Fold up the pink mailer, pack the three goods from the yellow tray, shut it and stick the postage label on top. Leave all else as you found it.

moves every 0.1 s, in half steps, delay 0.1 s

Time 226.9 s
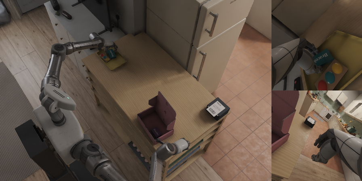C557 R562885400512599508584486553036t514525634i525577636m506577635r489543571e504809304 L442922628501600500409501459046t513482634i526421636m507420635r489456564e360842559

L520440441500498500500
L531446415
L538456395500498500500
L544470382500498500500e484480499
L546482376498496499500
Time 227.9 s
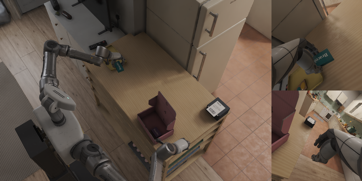C557 R562885400512599508584486553036t514525634i525577636m506577635r489543571e504809304 L461904576501600501411501455046t513482634i526421636m507420635r489455562e351835558

L545490374498496499500e562526504
L547490374
L547488374500498500500
L547488374
L547488374499498502500e603530489
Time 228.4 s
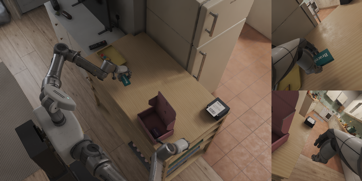C557 R563885400512599508584486553036t514525634i525577636m506577635r489543571e504809304 L474902541502600501412502452046t513482634i526421636m507420635r489455562e367843559

L545488374e610528480
L545488374500498500500e615530472
L545490374e618528462
L544492376498498499500e620524452
L544494376e619520441
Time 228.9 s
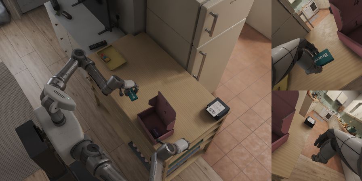C557 R563885400512599508584486553036t514525634i525577636m506577635r489543571e504809304 L488899506501600501413502450046t513482634i526421636m507420635r489455562e397852552

L542496375
L548500379500500500500
L556504386
L568506405e592504417
L574512430e574498426
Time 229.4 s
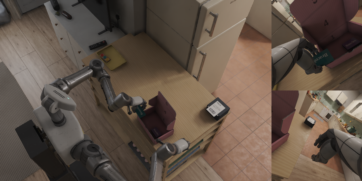C557 R563885400512599508584486553036t514525634i525577636m506577635r489543571e504809304 L502899473501600501414501449046t513482634i526421636m507420635r489455562e428858533

L574524468e545502450
L568536504
L548550521
L526560522
L509560516
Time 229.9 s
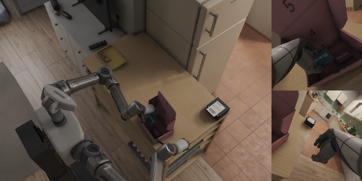C557 R563885400512599508584486553036t514525634i525577636m506577635r489543571e504809304 L520908465500600501414501449046t513482634i526421636m507420635r489455562e439859520

L501558509e491528495
L498546506
L497530503
L497518503
L497508501
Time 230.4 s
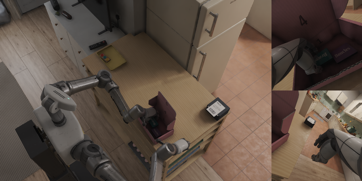C557 R563885400512599508584486553036t514525634i525577636m506577635r489543571e504809304 L522921467501600501414501449046t513482634i526421636m507420635r489455562e437866518

L496504501
hold
hold
L497502501t500494500i500503499m499502500
L497498501t500498500i500501500m500501500
L497490501t500501500i500499500m500499500
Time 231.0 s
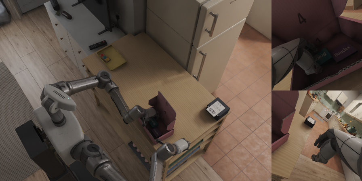C557 R563885400512599508584486553036t514525634i525577636m506577635r489543571e504809304 L522922467501600501414502449046t513483634i526421635m507420635r489455562e437867518

L496478501
L494454498t500501500i500499500m500499500
L489432494i500499500m500499500e509464510
L472422488t500503500i500497500m500497500e509460511
L454422486t499506500i500492500m500492500r500501503e504466514
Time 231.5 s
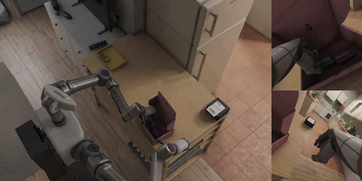C557 R563885400512599508584486553036t514525634i525577636m506577635r489543571e504809304 L521911466502600501414502449050t513484634i526419636m507418635r489455562e438862519

L436438497i500491500m500492500r500501506
L422458518t500503500r500501506
L417476552r500501506
L421486583t500499500e424490574
L432494606r500500503e410482579
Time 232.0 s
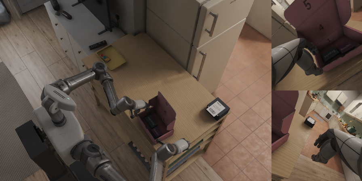C557 R563885400512599508584486553036t514525634i525577636m506577635r489543571e504809304 L502899472502600501414502449064t512490634i526410636m507410635r489457569e431858530

L442498620e398482575
L447500624501498503500e392482569
L447500624499496502500e389480559
L444504622500494500500e385478552
L442506620500494500500e387476542
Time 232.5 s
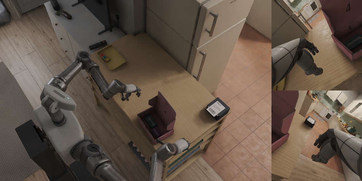C557 R563885400512599508584486553036t514525634i525577636m506577635r489543571e504809304 L488899504501600500415501448063t512489634i526410636m507410635r489456571e402853550

L440506619500494500500e388474532
L440506619500494500500e390470524
L440506619500494500500e396472515
L440506619502492501500e404466510
L440506619502492501500
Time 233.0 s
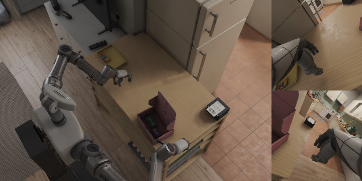C557 R563885400512599508584486553036t514525634i525577636m506577635r489543571e504809304 L472901537501600500418501443063t512489634i526410636m507410635r489456571e371845558

L441508617500494500500
L441506617501494498500
L440506619501492498500
L440506619500492500500e454470493
Re504506501 L441506617502494501500e462470493
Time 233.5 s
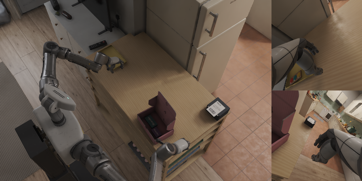C557 R562885400512599508584486553036t514525634i525577636m506577635r489543571e504809304 L456903570501600500422501438063t512489634i526410636m507410635r489456571e349836558

L441506617502494501500e470480494
L441506617500494500500e479486495
L442504620501492498500e489484496
L442506614503492499500e496492499
L450506597502494501500
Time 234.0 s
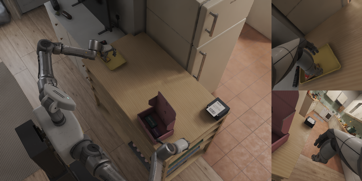C557 R562885400512599508584486553036t514525634i525577636m506577635r489543571e504810303 L441905603501600500425501433063t512489634i526410636m507410635r489456571e341829556

L460502581502496501500
L472500556
L482500534502498501500
L490500516
L496500505
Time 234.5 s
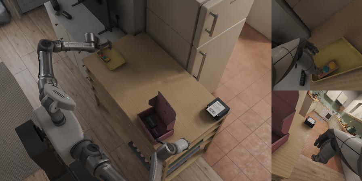C557 R562885400512599508584486553036t514525634i525577636m506577635r489543571e504810303 L432906620501600501427501431063t512489634i526410636m507410635r489456571e342829556

hold
L499498497
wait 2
L496522492504498495500
L493546489507498492500
L493552489507500492500
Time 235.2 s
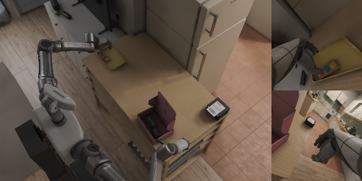C557 R562885400512599508584486553036t514525634i525577636m506577635r489543571e504810303 L432908620502600502428503431063t512489634i526410636m507410635r489456571e341831556

R498498499 L494544492
L497536497503500497500
L499530497
L499520497
L500510500
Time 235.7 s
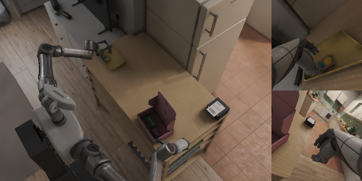C557 R562885400512599508584486553036t514525634i525577636m506577635r489543571e504810303 L431920619506600506428508431063t512489634i526410636m507410635r489456571e340839556

L505504504
L508502507
L511502510
L509502510500500500500
L498502499497500503500t500497500
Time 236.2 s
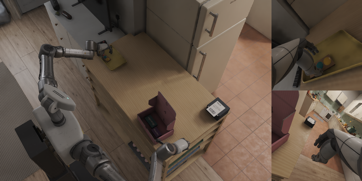C557 R562885400512599508584486553036t514525634i525577636m506577635r489543571e504810304 L433921621506600506428508431065t512491634i526410636m507410635r489456571e342841556

L489504490494500504500t501496500
L491506490494500504500
L495508496496500505500
L498510499496500505500
L501508498t500501501
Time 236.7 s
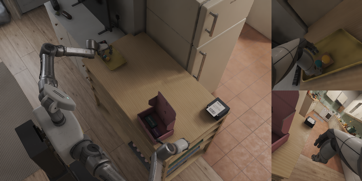C557 R562885400512599508584486553036t514525634i525577636m506577635r489543571e504810303 L432922620502600502428503431061t512487634i526410636m507410635r489456571e344839557

hold
hold
L498506499
hold
hold
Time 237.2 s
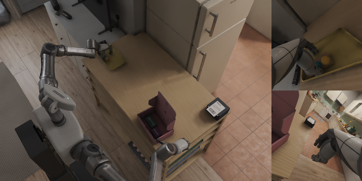C557 R562885400512599508584486553036t514525634i525577636m506577635r489543571e504810304 L432923620500600500428500431065t512491634i526410636m507410635r489456571e345839557

Lt500500499i500501500m500502500
Lt500501500i500505500m500505500
Li500508500m500509500
Li500510500m500511500
Lm500505500
Li500506500m500505500
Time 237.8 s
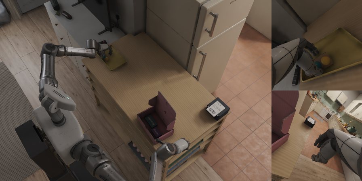C557 R562885400512599508584486553036t514525634i525577636m506577635r489543571e504810304 L432923620500600500428500431058t512492634i526417636m507418635r489456571e345839557

Lt500498500i500501500m500501500
Lt500495500i500501499m500502499r500500498
Lt500495500r500500497
Lt500496500r500500497
Lt500495500i500503500m500502500r500500497
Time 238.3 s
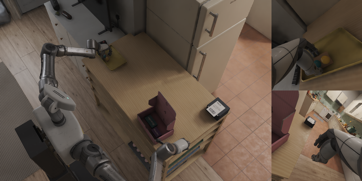C557 R562885400512599508584486553036t514525634i525577636m506577635r489543571e504810304 L432923620500600500428500431051t512489634i526422635m507423635r489456570e345839557

Lt500495500r500499497
Lt500495500m500503500
Lt500495500i500502500
Lt500495500
Lt500495500
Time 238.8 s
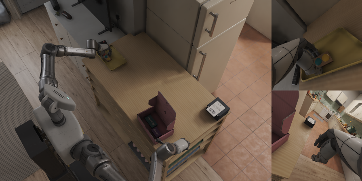C557 R562885400512599508584486553036t514525634i525577636m506577635r489543571e504810304 L432923620500600500428501431046t512487634i526425635m507425635r489455566e345839557

Lt500495500
Lt500495499
hold
Lt500495500i500503500m500504500
Lt500496500
hold
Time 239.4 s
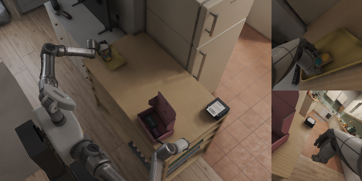C557 R562885400512599508584486553036t514525634i525577636m506577635r489543571e504810304 L432923620501600500428501431042t513485634i526427635m507426635r489455566e345839557

Lt500495500
L499498497
L499484496
L503468491
L512450470503502499500e493470502
L522442446501504498500
L535444423500504500500
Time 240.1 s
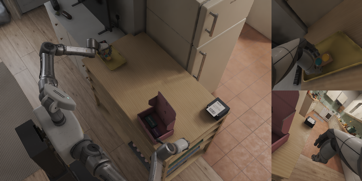C557 R562885400512599507584486553036t514525634i525577636m506577635r489543571e504810303 L434918617501600501428501431042t513485634i526427635m507427635r489455566e343835557

L545454405500506500500
L551468395500506500500
L553480387497506501500
L556484384498506499500
L554486383498506499500
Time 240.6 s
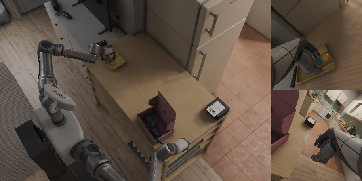C557 R562885400512599508584486553036t514525634i525577636m506577635r489543571e504810303 L446907591501600501424502435042t513485634i526427635m507427635r489455566e342833556

L555488381498506499500e545522509
L554488383500508500500e552520509
L556488384500508500500e563526509
L554490383497506501500e570532507
L554488385497506501500e579534504
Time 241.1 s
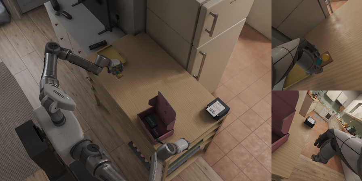C557 R562885400512599508584486553036t514525634i525577636m506577635r489543571e504810304 L461904560502600502421502439042t513485634i526427635m507427635r489455566e353838558

L554488383500506500500e587536500
L554488383500506500500e597532495
L554486385500508500500e601528490
L554488385498508499500e606530481
L554488385498506499500e610528474
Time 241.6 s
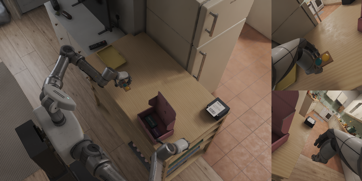C557 R563885400512599508584486553036t514525634i525577636m506577635r489543571e504810304 L477901528501600501417502444042t513485634i526427635m507427635r489455566e377847558

L553488383500506500500e615524465
L551490382500506500500e616520457
L548492383e612520449
L546494383498504499500m499504499e609520440
L546498383e606518430
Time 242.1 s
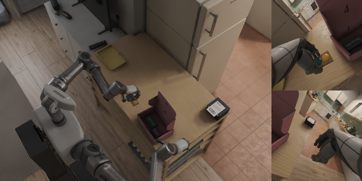C557 R563885400512599508584486553036t514525634i525577636m506577635r489543571e504810303 L492898495501600501415502448042t513485634i526427635m507427635r489455566e408854547

L549500388e602514423
L559504400e595508418
L571510416e582506420
L576516445e560506434
L576526475e543506447
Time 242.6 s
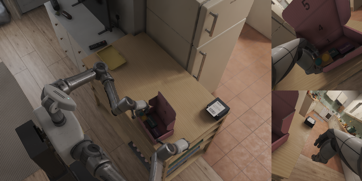C557 R563885400512599508584486553036t514525634i525577636m506577635r489543571e504810304 L508900467501600501414501449041t513485634i526427635m506427635r489455566e434857527

L563538500
L546548514
L525554515
L509552511
L500542506
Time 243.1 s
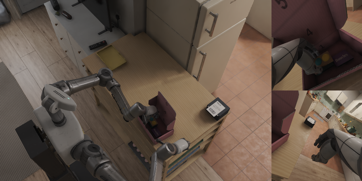C557 R563885400512599508584486553036t514525634i525577636m506577635r489543571e504810304 L523911464500600500414501449041t513485634i526427635m506427635r489455566e440861517

L497528503e498512495
L497516503
L497508503
L497504503
L497500501
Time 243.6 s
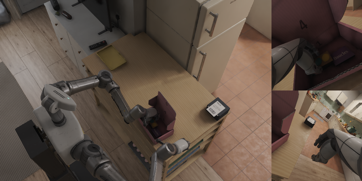C557 R563885400512599508584486553036t514525634i525577636m506577635r489543571e504810304 L524919465501600500414501449041t513485634i526427635m506427635r489455566e439864517

hold
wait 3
L497498503
hold
hold
hold
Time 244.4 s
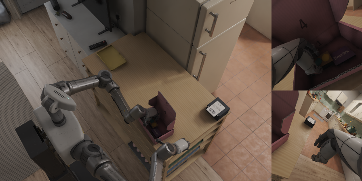C557 R563885400512599508584486553036t514525634i525577636m506577635r489543571e504810304 L524919465501600500414501449041t513485634i526427635m506427635r489455566e439865517

R496486511 Lt500497500i500501500m500502500
R495474521 L496494501t500501500i500501500m500501500
R494466530500502500500 L497486501i500499500m500499500
R493462533 L496476501t500501500
R492460537 L491456497i500498500m500498500
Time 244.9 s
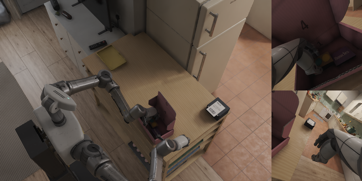C557 R562880405512599508584486552036t514525634i525577636m506577635r489543571e506810305 L524917465501600500414501449043t513486634i526427635m506427636r489455566e439864517

R492460537500502500500 L481438494t500502500i500493500m500493500r500501502
R493462538 L461430489t499504500i500488500m500487500r500501504e503466516
R495464539501502498500 L439434492t499507500i500485500m500486500r500501504
R497466539 L423450514m500489500r500500503
R497466541 L416470541502502501500t500502500r500500502
